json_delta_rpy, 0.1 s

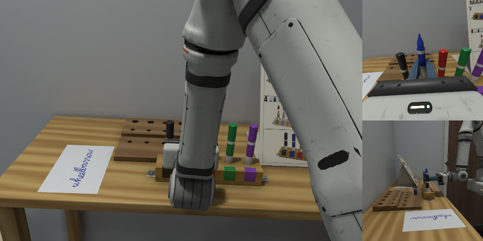R 600 154 106, 99 -6 -8, -6 -100 1, 17. Base. Camera -69 219 463, 90 -6 -43, -4 -100 4

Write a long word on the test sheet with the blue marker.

{"arm": {"position": {"x": -0.1, "y": 0.5, "z": -1.7}, "grip": 0.00}}
